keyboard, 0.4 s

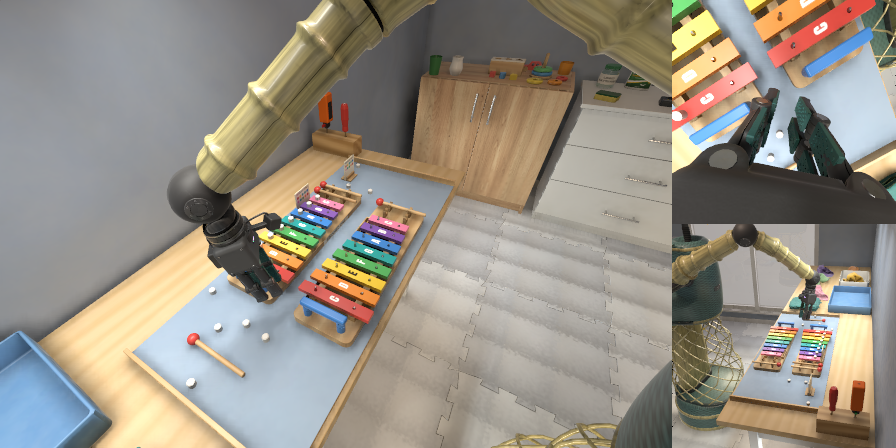R -158 471 385, 23 97 5, 20 0 -98, 24. Base. Camera 581, -3 64 77, 100 5 0

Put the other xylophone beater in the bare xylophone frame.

> a76 f32 s75 e32
